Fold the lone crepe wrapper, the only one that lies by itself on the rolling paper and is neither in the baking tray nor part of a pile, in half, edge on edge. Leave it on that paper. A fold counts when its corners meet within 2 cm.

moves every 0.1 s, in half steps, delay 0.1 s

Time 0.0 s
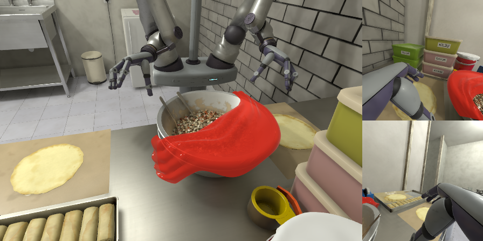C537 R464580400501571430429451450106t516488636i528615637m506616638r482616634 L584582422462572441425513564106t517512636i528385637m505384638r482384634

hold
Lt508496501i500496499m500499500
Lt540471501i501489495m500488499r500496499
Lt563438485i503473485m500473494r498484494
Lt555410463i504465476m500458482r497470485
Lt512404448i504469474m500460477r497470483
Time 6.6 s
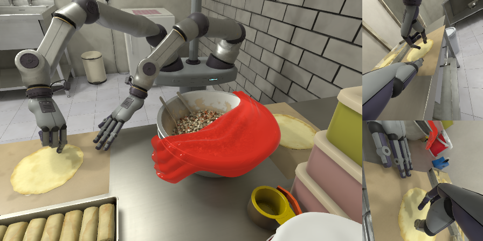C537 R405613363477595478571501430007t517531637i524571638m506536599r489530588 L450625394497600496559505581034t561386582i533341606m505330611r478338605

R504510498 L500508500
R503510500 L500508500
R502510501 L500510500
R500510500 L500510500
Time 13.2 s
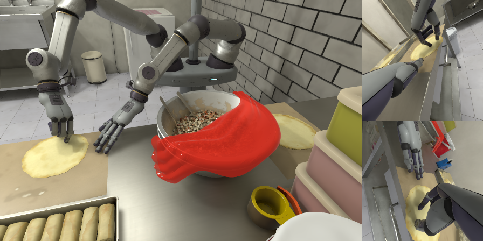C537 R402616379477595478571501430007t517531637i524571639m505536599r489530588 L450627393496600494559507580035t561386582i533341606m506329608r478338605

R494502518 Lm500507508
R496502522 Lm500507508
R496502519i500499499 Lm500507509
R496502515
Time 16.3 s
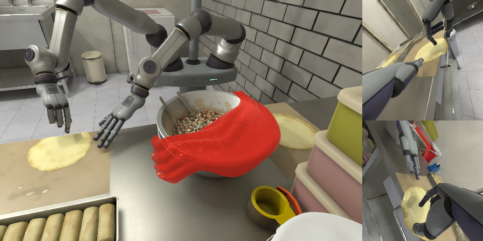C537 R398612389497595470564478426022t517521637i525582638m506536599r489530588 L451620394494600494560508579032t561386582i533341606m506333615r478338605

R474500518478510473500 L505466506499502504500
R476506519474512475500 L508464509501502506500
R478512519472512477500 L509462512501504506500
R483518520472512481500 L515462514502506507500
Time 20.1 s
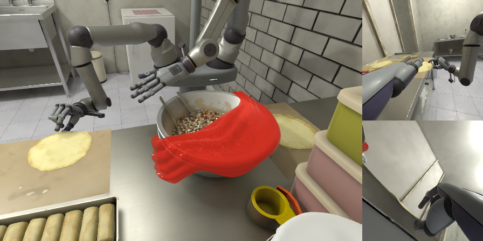C537 R393619389487529405503405470009t517530637i525574638m505536599r489530588 L477596424453586521567519572034t561386582i533341606m505330611r478338605

R499502504t500505500i500496500
R499502504t500504500i500496500
R498502506t500505500i500496500
R498502506t500505500i500496500
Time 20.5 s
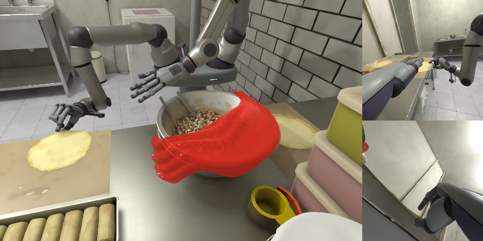C537 R393619390487529405503405470001t517535637i524569638m505536599r489530588 L477596424453586521567519572034t561386582i533341606m506330611r478338605

R498502506t500505500i500496500
R498502503t499505499i499496500
R498502503t499506499i499496500
R498502503i500496500
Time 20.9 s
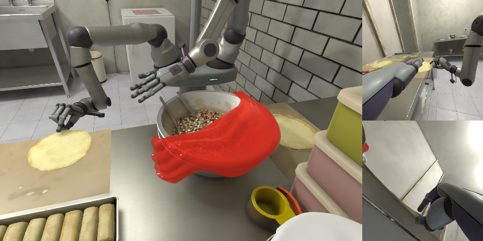C537 R393619391487529405503405470000t517539637i524564638m506537599r489530588 L477596424453586521567519572034t561386582i533341606m506330611r478338605

Ri499496500
Rt499505500i500496500
R500500500i500496500
Rt499506499i500495500
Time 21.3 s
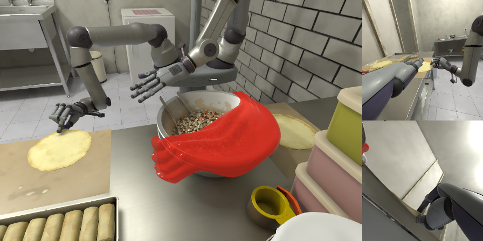C537 R392620391487529405503405470000t518541638i523559638m505537599r489530588 L477596424453586521567519572034t561386582i533341606m506330611r478338605

Rt499507499i500495500
Rt499507499i500495499
Rt499508499i500494498
Rt499510499
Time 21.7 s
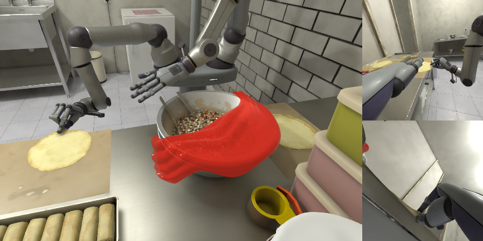C537 R392620391487529405503405470000t518541638i523557639m506537599r489530588 L477596424453586521567519572034t561386582i533341606m505330611r478338605

Rt500516495i499486495m500498497r500500498
Rt502529488i498475488m500498495r500499495
Rt503539481i497465480
Rt504539481i497465480m500498495r500499495
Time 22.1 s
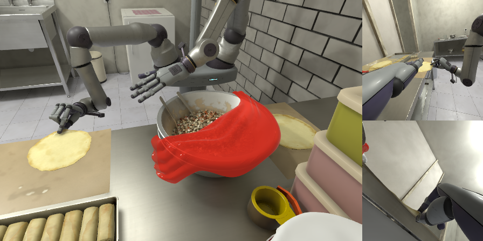C537 R392620391487529405503405470000t517543638i523555638m506537598r489530584 L477596424453586521567519572034t561386582i533341606m505330611r478338605

Rm500498495r500499495
R500500500502500501500r500499495
R501496498509498504500m500498495r500499495
R502490497517498508500r500499495
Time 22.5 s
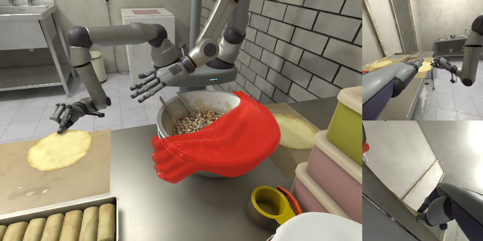C537 R393619391487532406504406467000t517543638i523555638m505537597r489528578 L477596424453586521567519572034t561386582i533341606m506330611r478338605

R502486494523496510500r500499495
R503486492526496512500m500498495r500500495
R503484492529496514500r500500496
R504484491531496516500r500500497
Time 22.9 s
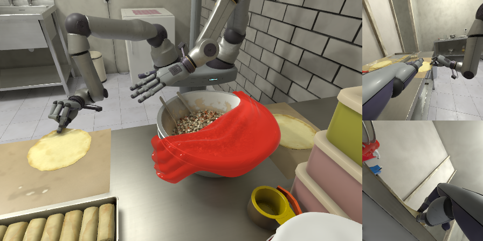C537 R393617390485548414513414450000t516543638i523555638m506537597r489528572 L477596424453586521567519572034t561386582i533341606m505330611r478338605

R503484490531498516500
R504482488531498516500
R506484489532496514500m500498495
R506484489532498514500
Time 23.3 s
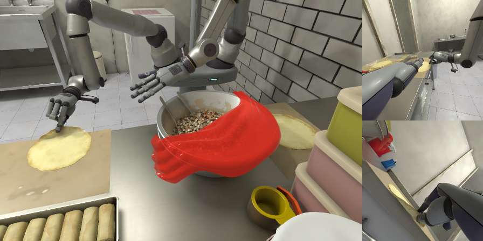C537 R394614388481565426523430432000t515544638i523555638m506537597r489528571 L477596424453586521567519572034t561386582i533341606m506330611r478338605

R504484488534498515500
R505486486532498514500
R505484486532498514500m500498495
R506484485532498514500
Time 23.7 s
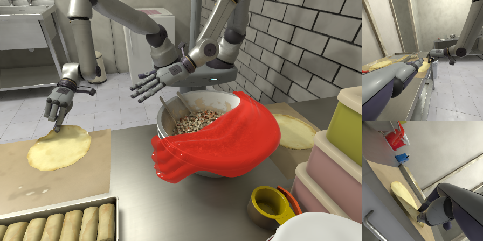C537 R395612386474578444531452418000t515544638i523555638m506537596r489528571 L477596424453586521567519572034t561386582i533341606m506330611r478338605

R506486485532498514500
R506486482533496512500
R506486482534496511500
R505488484533498510500
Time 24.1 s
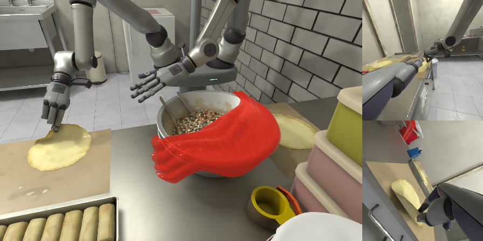C537 R396609383468587463537476410000t515545638i523555638m506537596r489528571 L477596424453586521567519572034t561386582i533341606m506330611r478338605

R508488483533498510500
R508490483534498508500m500498495
R509490482534496505500
R507490480534498508500t506536483
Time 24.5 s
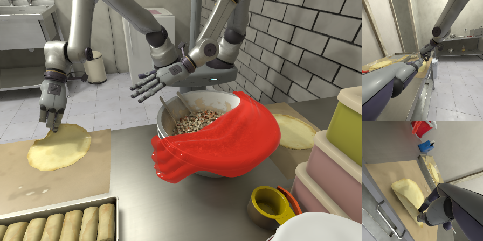C537 R398607380464592485540500408000t515545638i523555638m505537596r489528571 L477596424453586521567519572034t561386582i533341606m505330611r478338605

R504492481533500510500
R504494481527500510500
R504496488515500506500
hold
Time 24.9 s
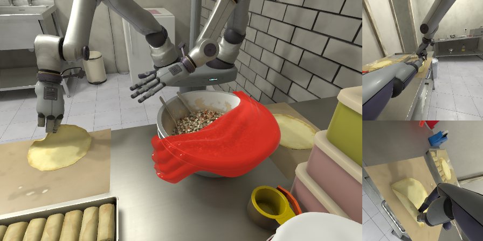C537 R399606378459591502540520411000t515545638i523555638m506537596r489528571 L477596424453586521567519572034t561386582i533341606m506330611r478338605

hold
hold
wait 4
R504500491509500504500
R513500480519500512500
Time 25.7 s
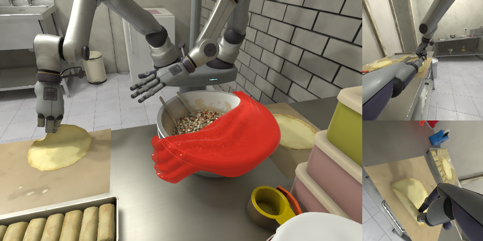C537 R399606378458591503540521411000t515545638i523555638m505537596r489528571 L477596424453586521567519572034t561386582i533341606m505330611r478338605

R521500468523500520500 L501500498
R523500462522500524500
R528504456518498526500
R531508456511498526500
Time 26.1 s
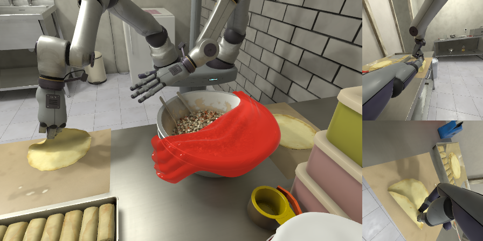C537 R403606371446582517536541416000t515545637i523555638m506537596r489528571 L477596424453586521567519572034t561386582i533341606m505330611r478338605

R534514455504496521500
R531518458499496514500
R528522459497496510500
R526526462497498508500m500498495
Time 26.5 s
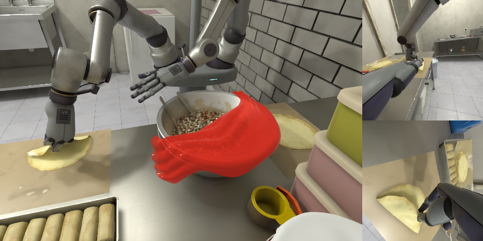C537 R410608362435574518531548418000t515545637i523555638m506537596r489528571 L477596424453586521567519572034t561386582i533341606m505330611r478338605

R521526466497498508500
R518524469
R512520477498498503500
R510518483498498503500
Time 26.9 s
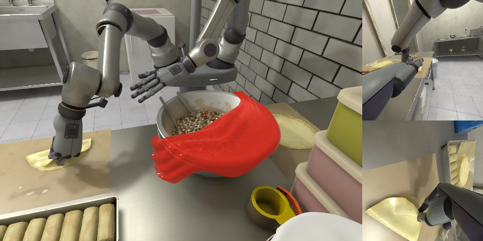C537 R414614354431571516530548418000t515545637i523555638m505538596r489528571 L477596424453586521567519572034t561386582i533341606m506330611r478338605

hold
R502502497
hold
hold
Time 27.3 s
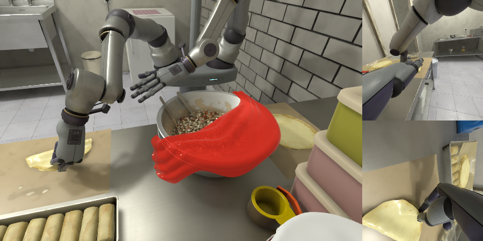C537 R415615353431570515530548418000t515545637i523555638m505538596r489528571 L477596424453586521567519572034t561386582i533341606m505330611r478338605

R499498502t506535483i497467480m500499496
R497496500t505525489i498477488m500498497r500500504
R498496499t503504497i500497497m500498500r500501510
R500496500t502489499i501512500m500498503r500501513
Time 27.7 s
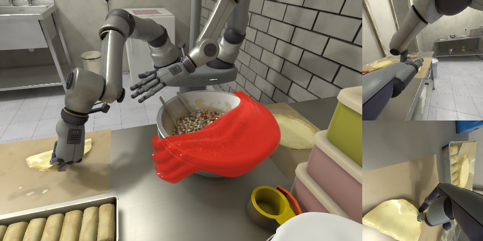C537 R415615353431570515530548418000t515545637i523556638m505537596r489528575 L477596424453586521567519572034t561386582i533341606m506330611r478338605

R502496501t502486500i502518501r500502512
R500494500t500485500i501514500r500502509
Rt499493501i501505500m500501501r500502505
R501496498498500499500t499499500i500498499
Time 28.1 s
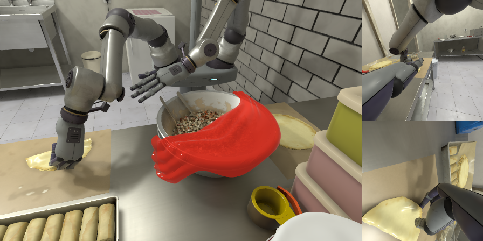C537 R415614353430570515530548418007t517531637i524572638m505536598r489530588 L477596424453586521567519572034t561386582i533341606m506330611r478338605

R504494495492500491500
R505494494484500485500
R506494489480502480500t500501500
R505494486478502476500
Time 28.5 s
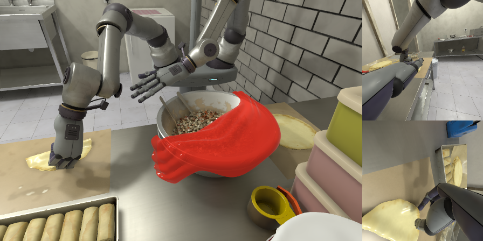C537 R416613351438578508534536413004t516532637i524569638m505537598r489531589 L477596424453586521567519572034t561386582i533341606m505330611r478338605

R502498491478500473500
R497506500478500473500
R496508505478500473500
R495502506478500473500
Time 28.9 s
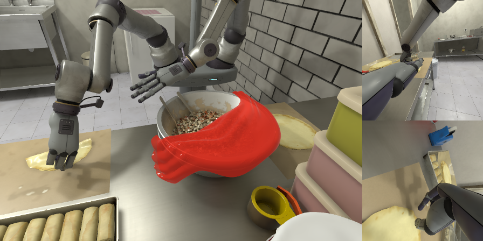C537 R417614349454589494538514408004t516533637i524569638m505537598r489531589 L477596424453586521567519572034t561386582i533341606m506330611r478338605

R495500504482500477500
R498502503487498480500
R498502503488498483500
R498500503483498482500
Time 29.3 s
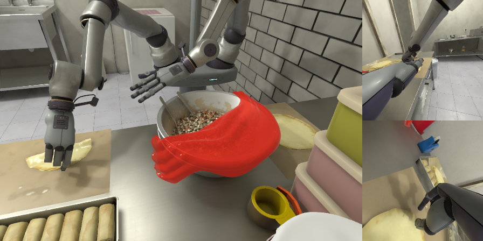C537 R416614349468593483539497408004t516533637i524569638m505537598r489531589 L477596424453586521567519572034t561386582i533341606m506330611r478338605

R498504506480498480500
R498504506477500478500
R497506508477500480500
R497508508480498483500
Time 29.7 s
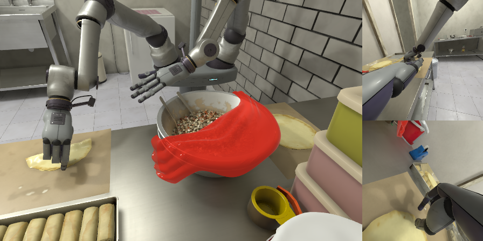C537 R416614350482593467538476411004t516533637i524569638m505537598r489531589 L477596424453586521567519572034t561386582i533341606m506330611r478338605

R496508505482498487500
R499508502487500490500
R500504500494500495500
hold
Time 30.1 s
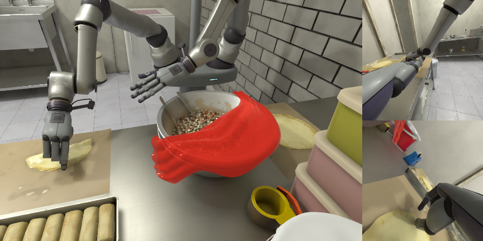C537 R416615350489590458536465414003t516533637i524569638m506537598r489531589 L477596424453586521567519572034t561386582i533341606m505330611r478338605

hold
R500482503497500500500
R498460506496500499500t500495500i500504500
R493440512493500500500t500490500i501509500
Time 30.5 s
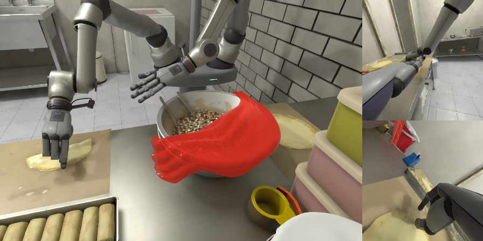C537 R416611351489589457536463414004t516532637i524570638m505537598r489531589 L477596424453586521567519572034t561386582i533341606m505330611r478338605

R488434523493500500500t500485500i501514500 L500500500
R478426539494502501500t500484500i501515500
R472428551494504501500
R465434564496506499500
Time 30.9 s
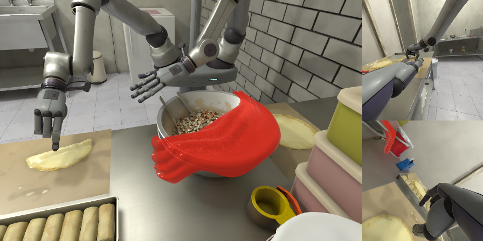C537 R411595359487587452535459416030t516515637i526587638m505537598r489531589 L477596424453586521567519572034t561386582i533341606m505330611r478338605

R463446570498508499500
R460454573498508499500
R457460578498510499500
R456466579500512500500
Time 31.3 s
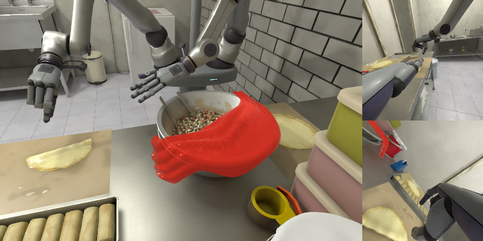C537 R402585375485586451529457415033t516513637i526588638m505537598r489531589 L477596424453586521567519572034t561386582i533341606m505330611r478338605

R458470576500512500500
R462478567500510500500
R468484559502508501500
R474488548503508500500
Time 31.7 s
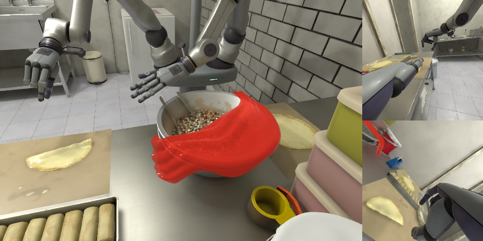C537 R394580390480586452522457413033t516513637i526588638m506537598r489531589 L477596424453586521567519572034t561386582i533341606m506330611r478338605

R481492536501506498500
R490496517
R496498505
hold
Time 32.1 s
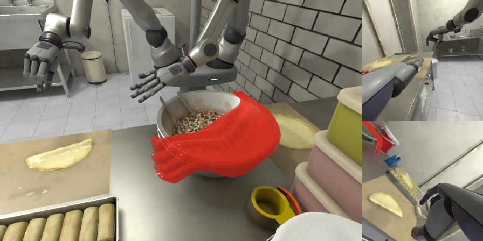C537 R391578395480586453519457412033t516513637i526588638m505537598r489531589 L477596424453586521567519572034t561386582i533341606m506330611r478338605

hold
hold
hold
hold
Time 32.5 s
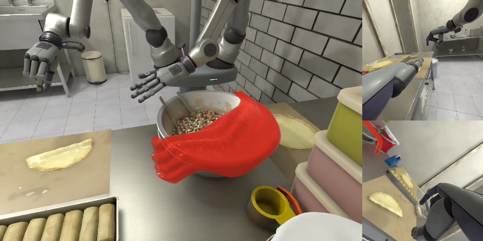C537 R391578395480586453519457412033t516513637i526588638m506537598r489531589 L477596424453586521567519572034t561386582i533341606m505330611r478338605

hold
hold
hold
hold
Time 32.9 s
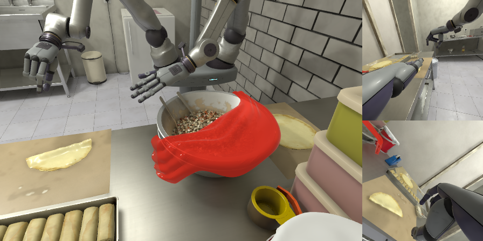C537 R391578395480586453519457412033t516513637i526588638m505537598r489531589 L477596424453586521567519572034t561386582i533341606m506330611r478338605

done
